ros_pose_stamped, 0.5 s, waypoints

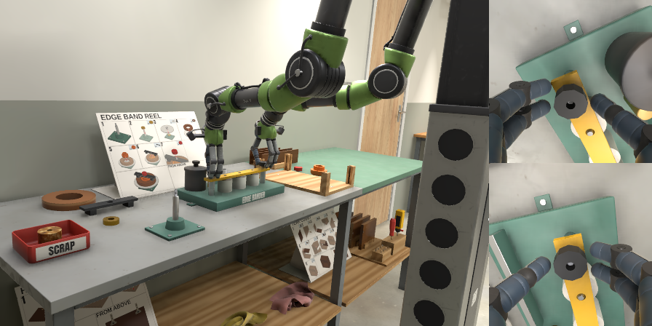R 559 -129 108, 0 0 -100, -99 12 0, 39, tips 0 -28 146, 12 27 146, -12 28 147. L 558 131 108, 0 0 -100, 88 -48 0, 38, tips 0 28 145, 12 -27 147, -12 -27 147. Base. Camera -315 981 380, 64 -74 -19, -75 -66 5
right_pose: {position: {x: 0.5588, y: -0.1287, z: 0.1077}, orientation: {x: -0.663, y: 0.748, z: 0.001, w: 0.000}}
right_gripper: {position: 0.0386}
right_thumb: {thumb_x: 0.0000, thumb_y: -0.0283, thumb_z: 0.1456}
right_index: {index_x: 0.0115, index_y: 0.0271, index_z: 0.1465}
right_middle: {middle_x: -0.0115, middle_y: 0.0276, middle_z: 0.1469}
left_pose: {position: {x: 0.5575, y: 0.1311, z: 0.1077}, orientation: {x: 0.861, y: 0.509, z: 0.000, w: 0.002}}
left_gripper: {position: 0.0383}
left_thumb: {thumb_x: 0.0000, thumb_y: 0.0284, thumb_z: 0.1454}
left_index: {index_x: 0.0115, index_y: -0.0270, index_z: 0.1467}
left_middle: {middle_x: -0.0115, middle_y: -0.0269, middle_z: 0.1467}
base: {forward: 0.0000, left: 0.0000, turn_left: 0.000}

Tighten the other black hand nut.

right_pose: {position: {x: 0.5588, y: -0.1287, z: 0.1069}, orientation: {x: -0.657, y: 0.754, z: 0.001, w: 0.000}}
right_gripper: {position: 0.0157}
right_thumb: {thumb_x: 0.0000, thumb_y: -0.0123, thumb_z: 0.1406}
right_index: {index_x: 0.0115, index_y: 0.0147, index_z: 0.1435}
right_middle: {middle_x: -0.0115, middle_y: 0.0138, middle_z: 0.1430}
left_pose: {position: {x: 0.5584, y: 0.1319, z: 0.1071}, orientation: {x: 0.865, y: 0.501, z: 0.000, w: 0.002}}
left_gripper: {position: 0.0161}
left_thumb: {thumb_x: 0.0000, thumb_y: 0.0126, thumb_z: 0.1414}
left_index: {index_x: 0.0115, index_y: -0.0146, index_z: 0.1437}
left_middle: {middle_x: -0.0115, middle_y: -0.0143, middle_z: 0.1438}
base: {forward: -0.0001, left: -0.0001, turn_left: 0.000}
